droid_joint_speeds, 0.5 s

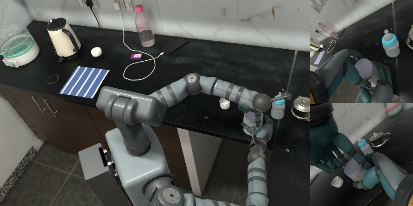R joints 62 26 -85 84 14 -9 131, 537 102 924, 0 94 -34, 100 0 -1, 70, tips 15 5 125, 21 89 125, 4 90 125, -13 90 122, -28 85 110. L joints 96 7 -99 61 71 -110 129, 536 105 963, 0 0 -100, -18 -98 0, 89, tips 15 5 125, 24 -99 125, 6 -99 125, -10 -40 66, -21 -39 60. Torso joints 710. Camera 52 -622 2060, 10 67 -74, 92 -35 -19

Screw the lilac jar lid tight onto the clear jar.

[0.00, 0.00, 0.00, 0.00, 0.00, 0.00, 0.00, 0.42, 0.000, 0.000, 0.000, 0.000, 0.000, 0.000, 0.000, 0.000, 0.000, 0.000, 0.000, 0.000, 0.000, 0.000, 0.000, 0.00, -0.01, 0.00, -0.02, 0.00, 0.00, 0.00, 0.26, 0.000, -0.020, 0.000, 0.000, 0.024, 0.000, 0.001, 0.018, 0.002, 0.000, 0.000, 0.000, 0.000, 0.000, 0.000, 0.000]
